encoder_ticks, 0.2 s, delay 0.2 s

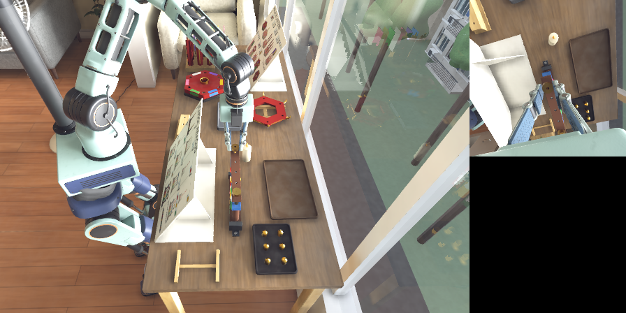R joints -37 40 -77 116 45 62 -130, 416 -153 220, 0 0 -100, 93 -37 0, 25. Torso joints 375. Base. Camera 140 -758 921, 27 60 -75, 92 -39 2
1629,2501,1174,3366,2559,2756,573,25,375,0,0,2048

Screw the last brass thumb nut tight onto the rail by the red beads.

1642,2508,1194,3373,2572,2739,565,14,375,0,0,2048
